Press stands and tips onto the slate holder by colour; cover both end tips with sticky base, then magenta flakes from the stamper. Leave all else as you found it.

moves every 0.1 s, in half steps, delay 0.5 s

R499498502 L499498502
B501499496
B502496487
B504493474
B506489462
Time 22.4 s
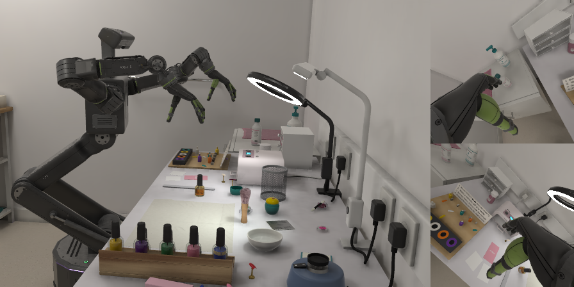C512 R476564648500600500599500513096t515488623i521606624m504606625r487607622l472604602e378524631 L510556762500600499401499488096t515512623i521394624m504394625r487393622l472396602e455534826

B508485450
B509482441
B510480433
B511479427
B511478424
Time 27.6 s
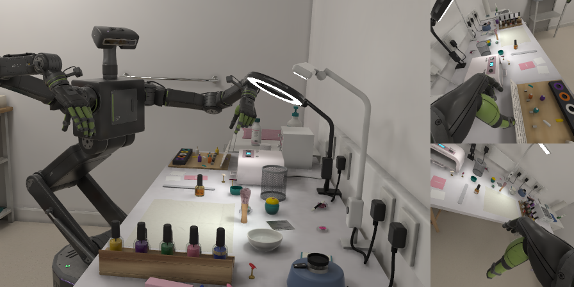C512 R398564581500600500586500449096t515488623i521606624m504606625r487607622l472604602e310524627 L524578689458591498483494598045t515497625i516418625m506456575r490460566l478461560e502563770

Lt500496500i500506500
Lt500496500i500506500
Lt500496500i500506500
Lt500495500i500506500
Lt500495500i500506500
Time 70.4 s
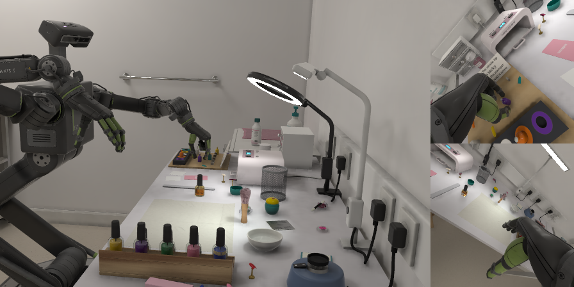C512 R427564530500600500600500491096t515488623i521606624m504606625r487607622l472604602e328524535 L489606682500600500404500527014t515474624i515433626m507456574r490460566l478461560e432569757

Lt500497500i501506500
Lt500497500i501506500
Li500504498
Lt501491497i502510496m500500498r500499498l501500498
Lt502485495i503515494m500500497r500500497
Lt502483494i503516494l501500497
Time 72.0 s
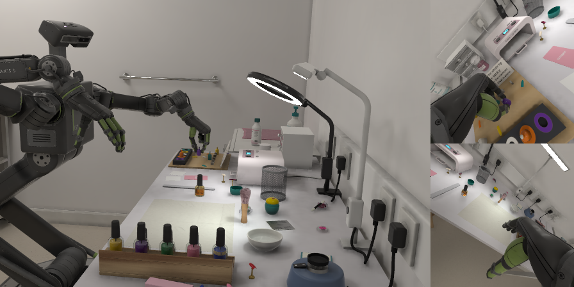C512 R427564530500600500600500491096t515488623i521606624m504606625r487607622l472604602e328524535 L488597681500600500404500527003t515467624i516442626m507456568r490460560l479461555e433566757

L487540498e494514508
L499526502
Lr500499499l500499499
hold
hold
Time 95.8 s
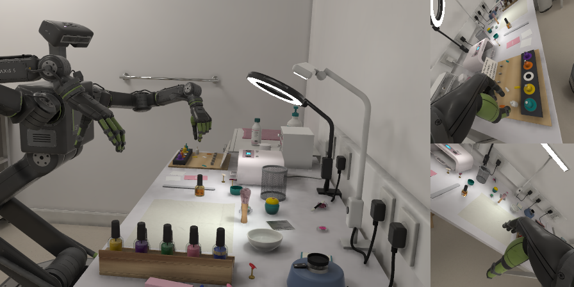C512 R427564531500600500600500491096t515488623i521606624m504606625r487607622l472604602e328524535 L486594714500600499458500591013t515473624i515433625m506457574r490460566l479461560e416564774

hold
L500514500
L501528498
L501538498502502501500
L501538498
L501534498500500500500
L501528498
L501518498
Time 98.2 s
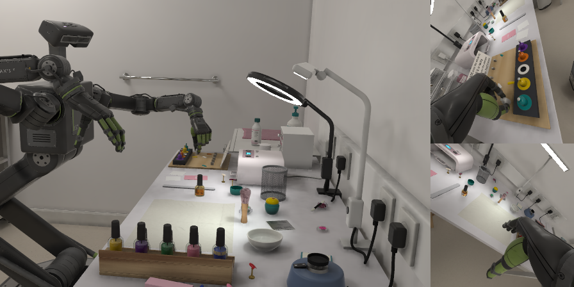C512 R427564531500600500600500491096t515488623i521606624m504606625r487607622l472604602e328524535 L486606714500600500458500591004t515467624i516440625m506457574r490460566l478461559e415569774

L491432487m500500497r500500497l500500498
L474452463
L458478440m500500497r500499497l500499498
L451492427
L452500430t502485495m500500497l500499498
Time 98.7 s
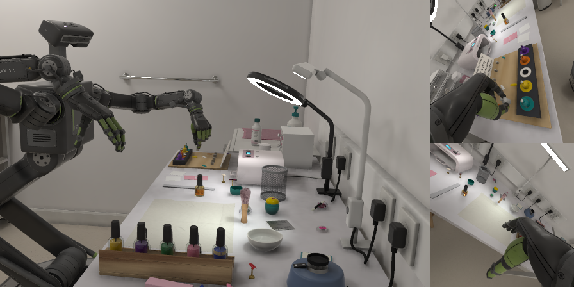C512 R427564531500600500600500491096t515488623i521606624m504606625r487607622l472604602e328524535 L486600714500600500458500591002t515465624i517440625m506456569r490460561l479460555e415567774

L462516446m500499498r499499499
L474530467
L487538485
L497536496m500499499r500498499l500499499
L500522500498500499500
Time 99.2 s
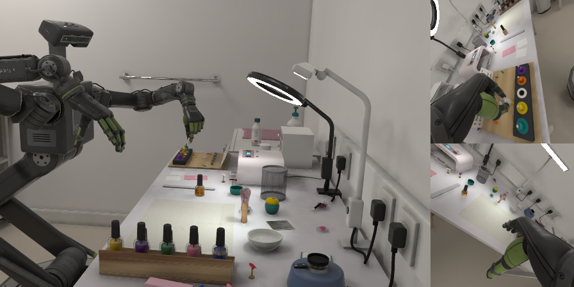C512 R427564531500600500600500491096t515488623i521606624m504606625r487607622l472604602e328523535 L477591700500600500458500591002t515465624i517440625m506456565r491459557l479459552e417564773

L501508503
hold
hold
hold
hold
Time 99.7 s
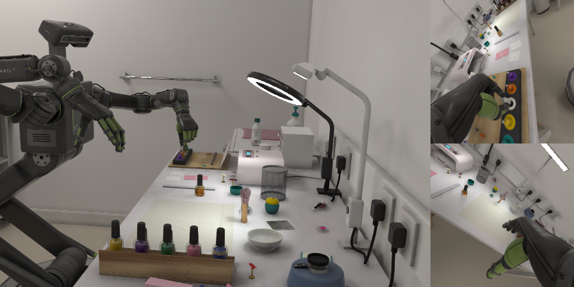C512 R427564531500600500600500491096t515488623i521606624m504606625r487607622l472604602e328523535 L472600694500600500458500591003t515465624i517440625m506455563r490458556l478458551e417567773

hold
L499504502
L498508504
L498510504
L501510503
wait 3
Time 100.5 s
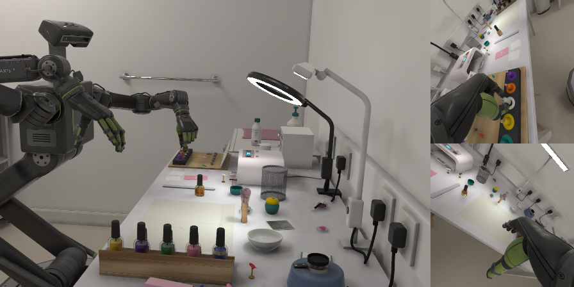C512 R427564530500600500600500491096t515488623i521606624m504606625r487607622l472604602e328523535 L472601694500600500458500591003t515465624i517440625m506454562r490457556l478458550e416567773

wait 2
L500510500t504475490i504525489m500501501r500500501l500501501
L499520502t506464481i507536480
L499524502t506463480i508536479
L498530504t506463480i508536479r500500499l501500500
L498528504t505463480m500499500
L501526503
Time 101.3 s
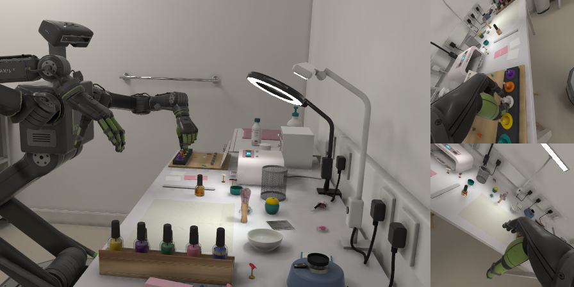C512 R427564530500600500600500491096t515488623i521606624m504606625r487607622l472604602e328523535 L472602694500600500458500591003t515465624i517440625m506454562r490457556l478458550e416568774

L502512501
L502498501
L502498501
hold
hold
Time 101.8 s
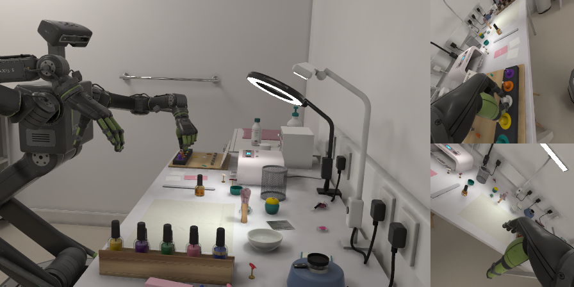C512 R426564530500600500600500491096t515488623i521606624m504606625r487607622l472604602e328523535 L472604694502600499458502591001t516464623i516441625m507456563r490457556l478459551e415569774

hold
Lt503471486i505528486
Lt501489497i502510497
Lt500501500i500499500
Lt500503500i499497500
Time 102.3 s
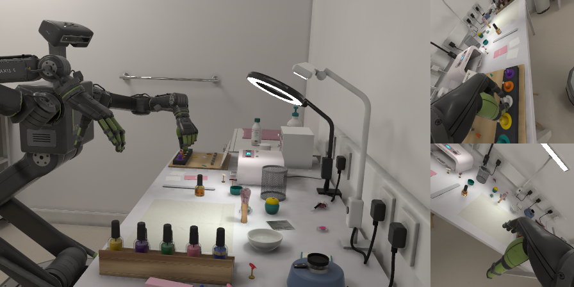C512 R427564531500600500600500491096t515488623i521606624m504606625r487607622l472604602e328523535 L472603694500600500458500591002t516465624i516441625m507455563r490457556l478459551e416569773

Lt500505500i499495500
Lt500507500i499493500m500501505r500502503l500500503
Lt499506500m500500505r500502506l500501503
Lt499503500i499498500m500501505r500501504l501502506
L500494500r500501503l500502504
L500480500i500501500m500502505r500500502l500500503
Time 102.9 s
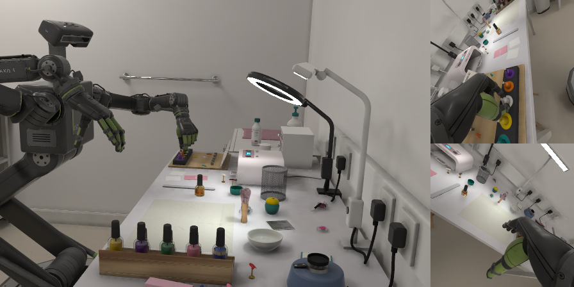C512 R427564530500600500600500491096t515488623i521606624m504606625r487607622l472604602e328523535 L472603694500600500458500591005t516467624i516439625m507455563r490457556l478459551e416568773

L499462502m500501505l500500502e507478499
L499446502r500500502
L502438501r500500502l500500502
L502446501m500499501r500500502
L502458501r500500502
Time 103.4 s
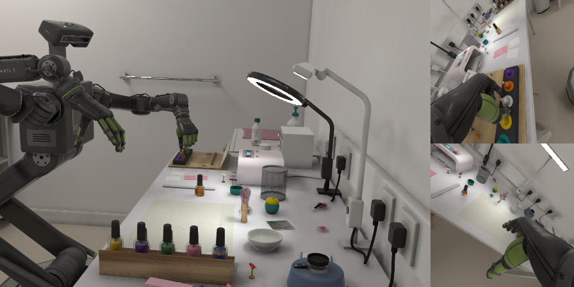C512 R427564530500600500600500491096t515488623i521606624m504606625r487607622l472604602e328523535 L472603694500600500458500591014t515474624i515432625m507456569r490459561l479461556e416568773

L501476503
Ll501501500
hold
L500500500
hold
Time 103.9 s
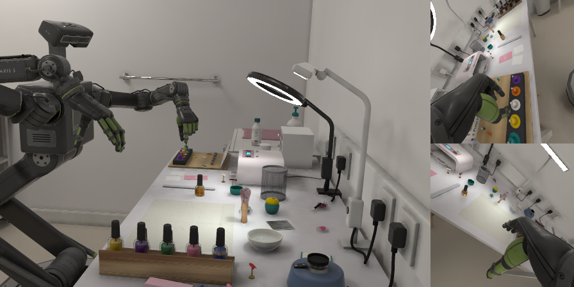C512 R427564530500600500600500491096t515488623i521606624m504606625r487607622l472604602e328524535 L472590694500600500458500591014t515474624i515433625m507457573r490459564l478460559e418563773

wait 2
Lt500501501i500499501
Lt500509502i499489502
Lt500522502i499475501
Lt500532499i500467498
Lt500530497i501473496
Li501485497
hold
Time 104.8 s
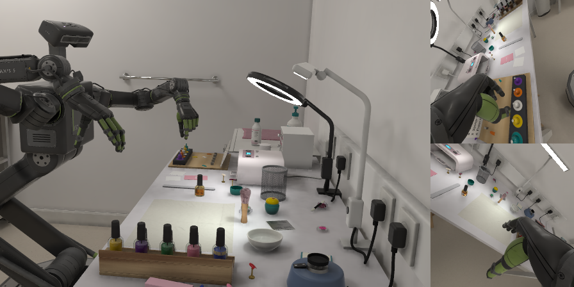C512 R427564530500600500600500491096t515488623i521606624m504606625r487607622l472604602e328524535 L472587694500600500458500591015t515474624i515432626m507456574r490459565l479461559e418562772

hold
hold
L513510506498510504500t500490502i500505502
L525522512497522510500t500484500i500511501
L532528516497528512500t500485499i500511502
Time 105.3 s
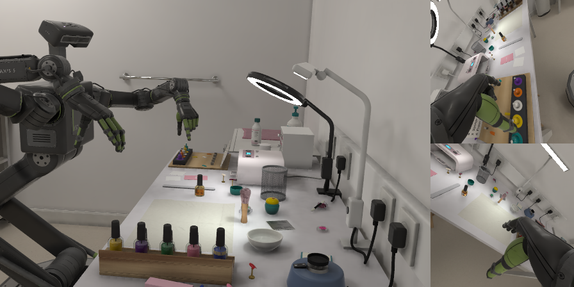C512 R427564530500600500600500491096t515488623i521606624m504606625r487607622l472604602e328524535 L472587694500600500458500591068t515509624i515396624m507456574r490459565l479461559e418562772

L536528518497528512500t500489494i500513496
L536528518497528512500t501490488i500512490
L532528516497528512500t501489485i500512485
L524532514496524509500t501489488i501510486
L519536511496516507500t501488493i501510491
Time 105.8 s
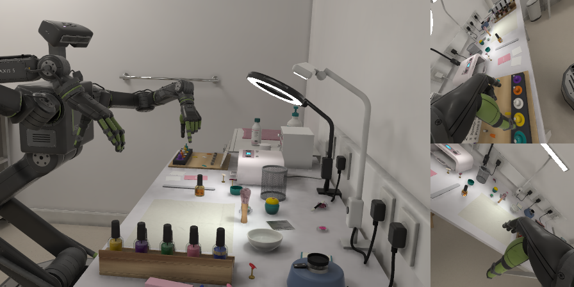C512 R427564530500600500600500491096t515488623i521606624m504606625r487607622l472604602e328524535 L475590696496600499468500595055t515500624i515403626m507456574r490459565l479461559e420564771

L510536507498508504500t501488497i501510496
L504534502t501488499i501510499
L500520500t501493499i502512500
Li500505500
L499498502t500498500i500505500
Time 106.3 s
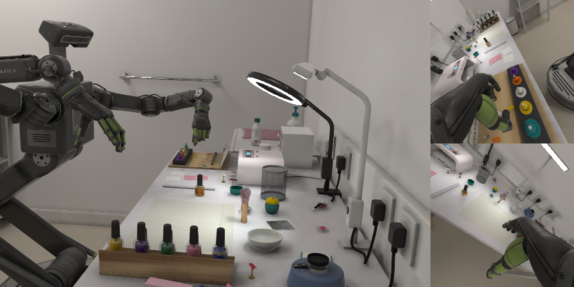C512 R427564530500600500600500491096t515488623i521606624m504606625r487607622l472604602e328524535 L483599699485599497491502600028t516483608i516422610m507456574r490459565l479461559e428568762

Lt499504500i500502499
Lt500496498i502510496m500500498r500500498l500499498
Lt500498500i500501500m499500500r500500501l500499500
Ll500500501
Lt501497499i500501500r500500501l500500501
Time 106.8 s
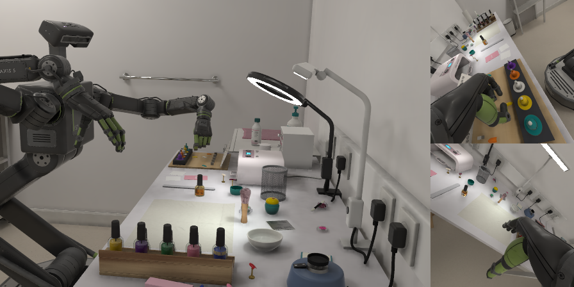C512 R427564530500600500600500491096t515488623i521606624m504606625r487607622l472604602e328524535 L484605700484599497494502600009t518470606i518436608m507456574r490459565l479461559e429571760

Lt500500501i499499501m500500501
Li500499501
L499502502
L500516500500502500500t500501500
L500530500500504500500
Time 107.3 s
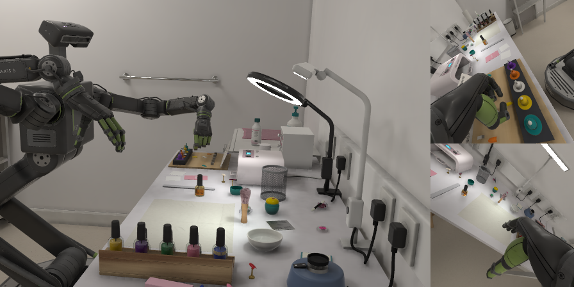C512 R427564530500600500600500491096t515488623i521606624m504606625r487607622l472604602e328524535 L484604700485599497494502600005t517468606i518439607m506456574r490459566l479461559e429571761

L500534500500504500500
L500532500
L500522500500502500500
L499514502
hold
